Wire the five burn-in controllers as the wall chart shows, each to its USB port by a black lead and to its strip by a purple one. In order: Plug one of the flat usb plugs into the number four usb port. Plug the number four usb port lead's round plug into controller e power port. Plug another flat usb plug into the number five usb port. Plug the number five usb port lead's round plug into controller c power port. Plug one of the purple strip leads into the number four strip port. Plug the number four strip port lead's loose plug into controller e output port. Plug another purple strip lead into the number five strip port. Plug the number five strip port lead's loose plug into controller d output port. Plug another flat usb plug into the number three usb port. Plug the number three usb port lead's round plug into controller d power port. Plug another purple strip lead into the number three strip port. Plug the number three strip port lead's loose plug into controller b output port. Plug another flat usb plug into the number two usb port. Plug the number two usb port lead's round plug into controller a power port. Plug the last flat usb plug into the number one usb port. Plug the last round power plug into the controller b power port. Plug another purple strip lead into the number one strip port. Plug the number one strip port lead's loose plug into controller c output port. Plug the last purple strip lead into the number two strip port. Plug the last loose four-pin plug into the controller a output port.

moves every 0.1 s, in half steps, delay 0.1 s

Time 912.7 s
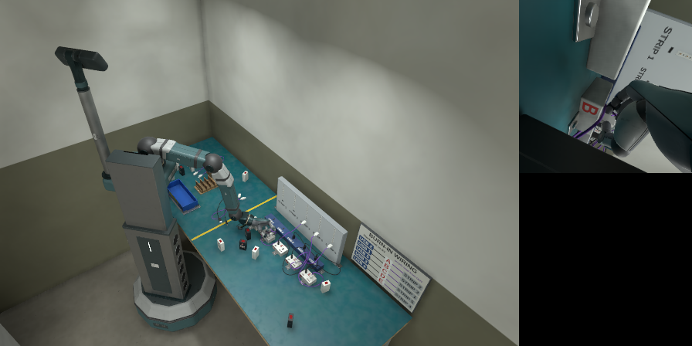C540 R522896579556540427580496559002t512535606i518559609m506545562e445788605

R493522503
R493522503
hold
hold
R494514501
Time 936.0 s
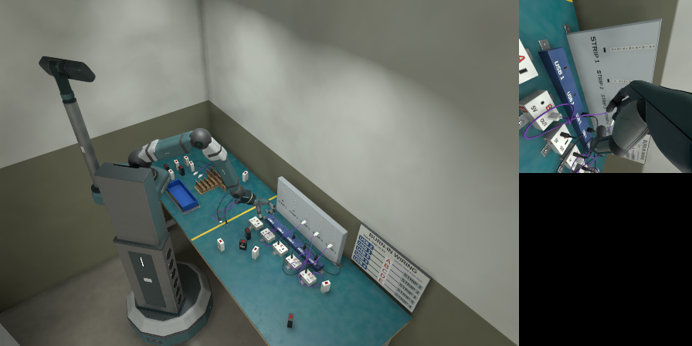C540 R518868586541574448579498561019t517524606i517570607m506544575e437748596

R500568502
R500560502
R500550502
R500536502
R500524500
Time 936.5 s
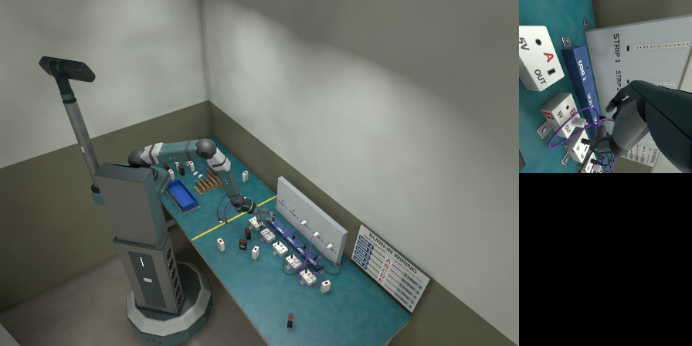C540 R518883586541575448579499561019t517524606i517570607m506544575e441760595

R500510500
hold
hold
hold
R502504498
R505508495
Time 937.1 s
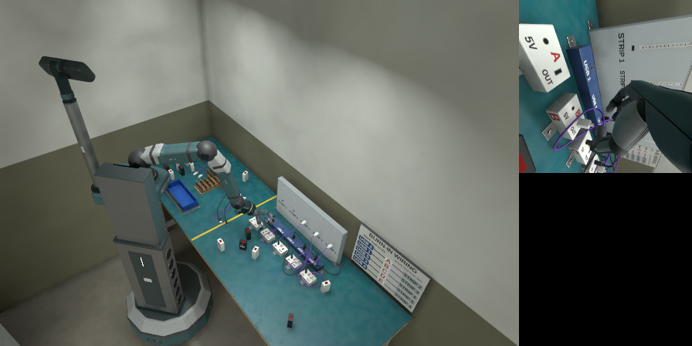C540 R518885585542574448579498561019t517524606i517570607m506544575e441762595

R506512491
R508514489500502500500
R508518487
R510518487500502500500
R510518487500502500500
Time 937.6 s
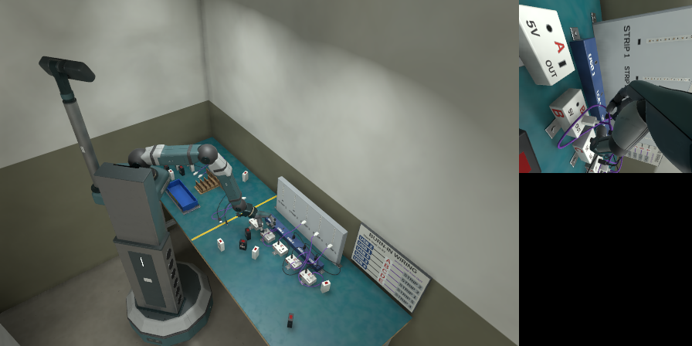C540 R520889582541574447580499560019t517524606i517570607m506544575e442767594

R508518487
R506514491500502500500
R505508493
R503506496
Rm501500500
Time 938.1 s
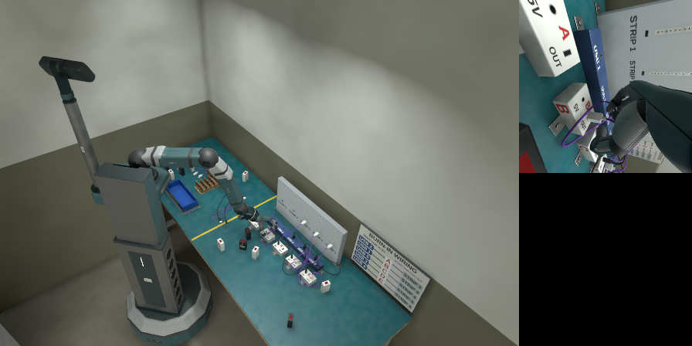C540 R522892580540574446581499558018t517524606i517570607m506544574e442770593

hold
Rm501499500
Rt501504500i501495500
Rm499500500
Rt501504500i501495500
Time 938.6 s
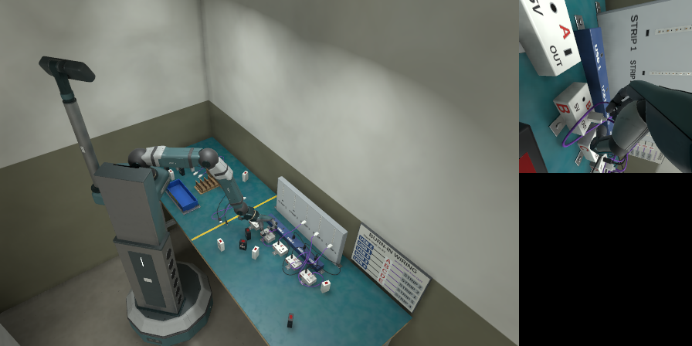C540 R522892580540574446581499559014t517526606i518567608m507543574e442770593

Ri500495500
Rt500502500i500495500
Rt500502500i500495500
Rt500503500i501495500
Rt500503500i500495500
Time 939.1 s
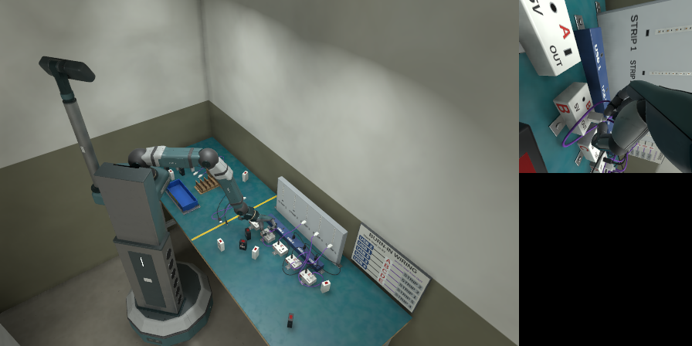C540 R522892580540574446581499559007t517530606i518560608m506543574e442770593

Rt500504500i500495500
Ri500495500
Rt501500500i500499500
R500500500t501510494i502489493m500500499
Rt503521487i505480485m500500497
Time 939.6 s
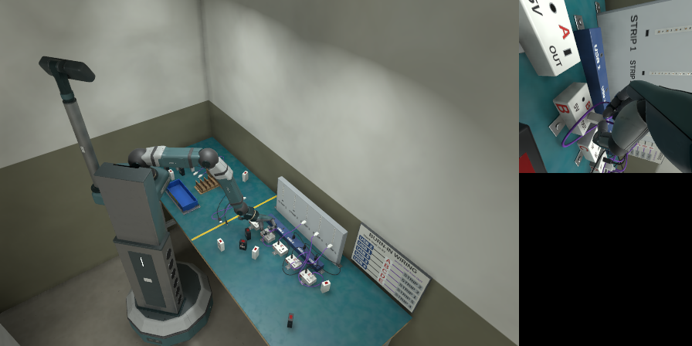C540 R522892580540574446581499559004t518532607i518557609m506543574e442770593

Rt504528481i507474479
Rm500500497
Rt504528480m500500497
Rt504529479i507473477m500500497
Rm500500497
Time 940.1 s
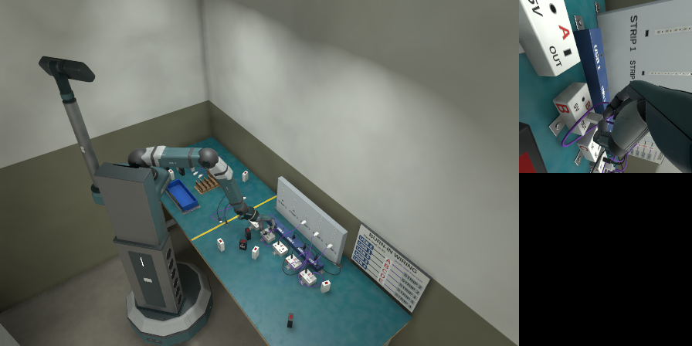C540 R521892580540574446581499559003t518533607i518558610m506544569e442770593

hold
Ri507472476m500500497
hold
Rm500500497
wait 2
R502504498m500501499
R500506498
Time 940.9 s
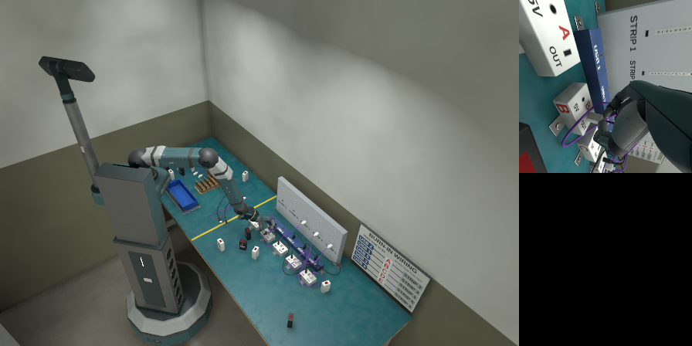C540 R521892580540574446581499559002t518534607i518558610m506544564e442770593

R500510498
R498514498
R498516498
R496518497
R497522495
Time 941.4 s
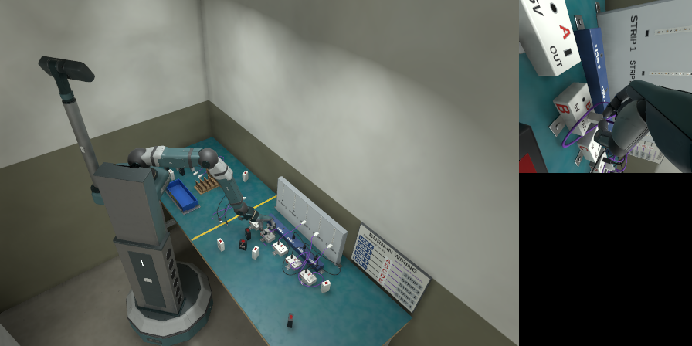C540 R522892580540574446581498559003t517534607i518558610m506545563e442771593

hold
hold
hold
R496518497
R496514497
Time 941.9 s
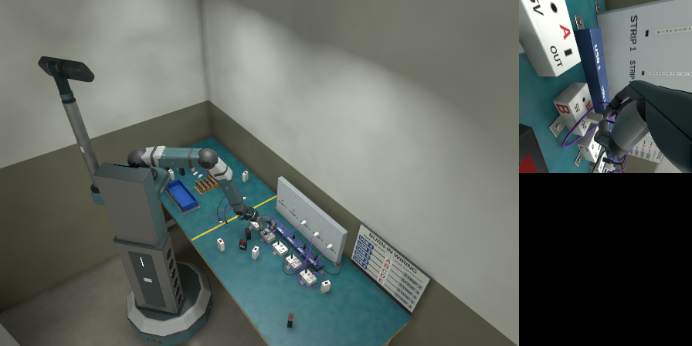C540 R522892580541574446581498558003t517534607i518558610m506545563e442771593

R499510496
R499508496
hold
hold
Rt502516491i504483490
Rt499500500i500499500
